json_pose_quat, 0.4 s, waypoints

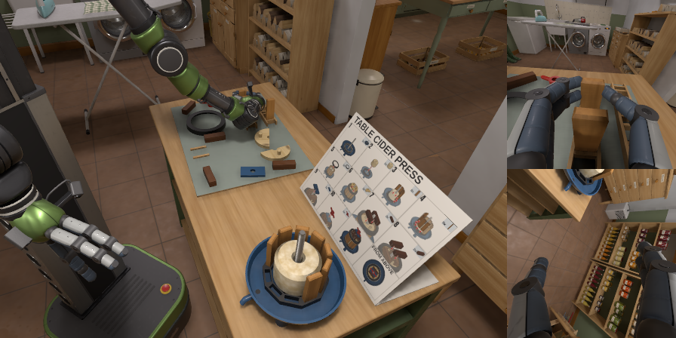R 458 -170 295, 76 10 -64, 63 9 77, 126, tips 0 -75 146, 12 74 147, -12 74 147. L 202 722 102, -75 63 -20, 64 77 0, 25, tips 0 22 145, 12 -20 146, -12 -20 146. Base. Camera 818 -306 773, -36 65 -67, 87 49 1
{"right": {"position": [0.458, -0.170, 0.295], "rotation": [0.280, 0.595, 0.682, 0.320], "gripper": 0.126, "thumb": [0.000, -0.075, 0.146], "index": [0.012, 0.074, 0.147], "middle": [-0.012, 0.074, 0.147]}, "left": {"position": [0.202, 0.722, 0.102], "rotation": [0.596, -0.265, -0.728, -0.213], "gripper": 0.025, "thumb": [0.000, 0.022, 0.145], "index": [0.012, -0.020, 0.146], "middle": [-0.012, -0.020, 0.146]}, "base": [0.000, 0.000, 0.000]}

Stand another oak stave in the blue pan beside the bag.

{"right": {"position": [0.458, -0.169, 0.295]}, "left": {"position": [0.201, 0.722, 0.101], "rotation": [0.595, -0.266, -0.728, -0.213], "gripper": 0.030, "thumb": [0.000, 0.025, 0.145], "index": [0.012, -0.023, 0.146], "middle": [-0.012, -0.024, 0.147]}}
